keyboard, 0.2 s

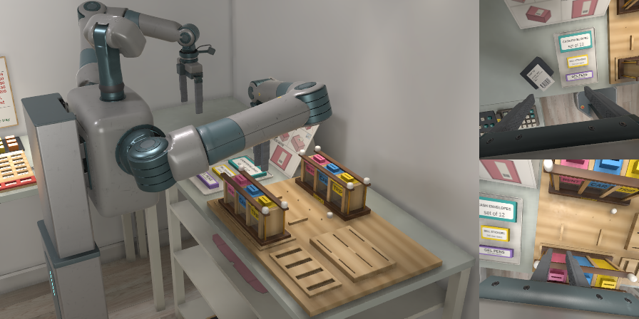R 61 873 1708, 0 100 0, 47 0 -88, 34. L -188 771 2009, 0 100 0, 46 0 -89, 128. Base. Camera 1040, -1 45 89, 100 1 0

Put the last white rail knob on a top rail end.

R> d39 f18 s17
